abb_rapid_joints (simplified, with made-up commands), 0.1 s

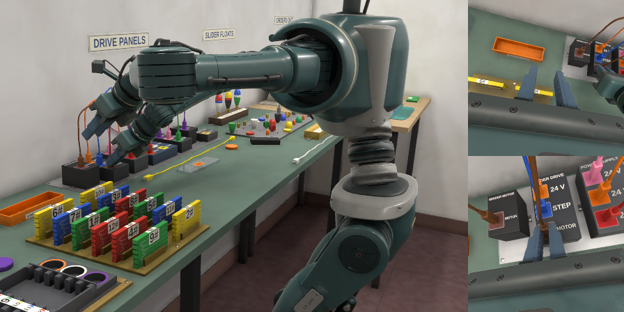R joints 79 -8 -106 59 40 -62 89, 613 90 860, 70 0 -71, 0 -100 0, 11. L joints 92 69 -99 123 47 -61 67, 517 282 991, 70 0 -71, 0 -100 0, 28. Torso joints 396. Base. Camera -257 1203 1282, 40 -87 -28, -90 -43 4
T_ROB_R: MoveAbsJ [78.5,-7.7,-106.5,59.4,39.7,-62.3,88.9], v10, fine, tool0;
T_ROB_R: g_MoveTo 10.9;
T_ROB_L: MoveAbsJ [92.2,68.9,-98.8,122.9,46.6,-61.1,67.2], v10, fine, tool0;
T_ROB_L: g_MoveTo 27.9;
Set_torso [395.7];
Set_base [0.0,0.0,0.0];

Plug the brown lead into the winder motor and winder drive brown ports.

T_ROB_R: MoveAbsJ [79.3,-8.0,-107.9,59.0,41.5,-61.6,89.2], v60, fine, tool0;
T_ROB_R: g_MoveTo 0.0;
T_ROB_L: MoveAbsJ [92.3,68.9,-98.8,122.8,46.7,-61.2,67.1], v10, fine, tool0;
Set_base [-0.2,-0.2,0.0];
